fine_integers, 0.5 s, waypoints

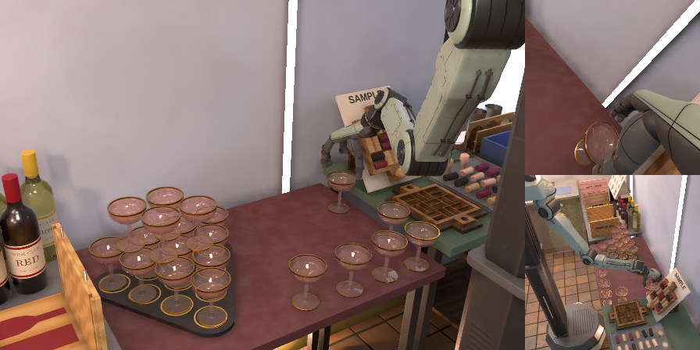R 680 -222 880, 0 0 -100, 95 30 0, 95, tips 19 -1 149, 31 113 150, 9 113 150, -13 48 79. Base. Camera -546 779 1638, 77 -45 -45, -50 -87 2
68047,-22170,87997,-18620,-25288,-2,9488,1917,-106,14867,3118,11275,14993,874,11310,14972,-1326,4830,7936,0,0,0

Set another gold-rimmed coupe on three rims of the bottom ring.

68126,-22003,85037,-18630,-25284,7,8683,1934,397,14870,3093,10780,14991,797,10824,14972,-1326,4820,7878,3,0,1
